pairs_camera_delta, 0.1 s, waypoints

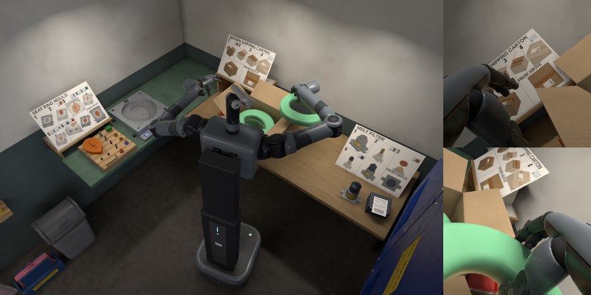R 472 -321 2026, -1 53 85, -23 -82 51, 58, tips 17 10 124, 27 85 125, 6 85 124, -16 81 121. L -51 -409 2146, 38 27 88, -58 82 -1, 96, tips 17 13 122, 29 -106 123, 6 -107 125, -18 -107 121. Base. Camera 1694, -2 -66 -75

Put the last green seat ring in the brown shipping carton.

R: position x=-69 y=-23 z=+21 rotation rx=+0.0 ry=-0.6 rz=-0.8 grip=-14 thumb thumb_x=+3 thumb_y=+31 thumb_z=-6 index index_x=-1 index_y=-18 index_z=-2 middle middle_x=+0 middle_y=-10 middle_z=-2 ring ring_x=+0 ring_y=-2 ring_z=-1 | L: position x=+0 y=+0 z=+0 rotation rx=+0.3 ry=-0.2 rz=+0.0 thumb thumb_x=+0 thumb_y=+0 thumb_z=+0 middle middle_x=+0 middle_y=+0 middle_z=+0 ring ring_x=+0 ring_y=+0 ring_z=+0 | base forward=+0 left=+0 turn_left=+0.0
